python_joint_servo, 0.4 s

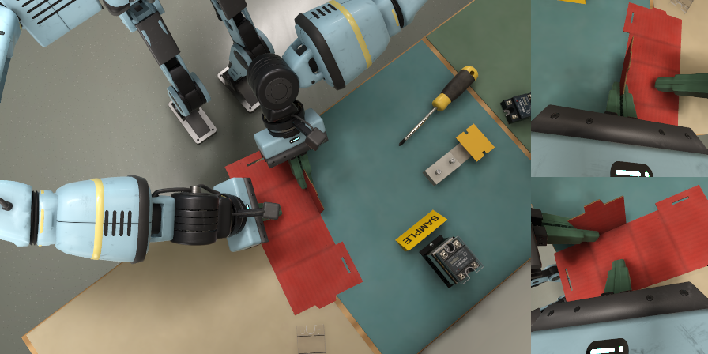R joints -55 132 57 106 -76 29 -24, 524 -157 17, 21 54 -81, 93 -36 1, 0. L joints 105 5 -102 100 -144 80 94, 512 -77 17, 65 -13 -75, -19 -98 0, 2. Torso joints 417. Base. Camera 611 -236 894, -16 12 -98, 60 80 0
right.servo_j([-0.953, 2.312, 0.989, 1.843, -1.323, 0.506, -0.411])
right.gripper.move(0.000)
left.servo_j([1.838, 0.091, -1.772, 1.754, -2.520, 1.391, 1.643])
left.gripper.move(0.002)
torso.move(0.417)
base.move(0.000, 0.000, 0.000)

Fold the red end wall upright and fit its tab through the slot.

right.servo_j([-0.944, 2.285, 0.979, 1.847, -1.276, 0.496, -0.466])
left.servo_j([1.839, 0.091, -1.775, 1.752, -2.524, 1.395, 1.646])
left.gripper.move(0.000)
torso.move(0.416)
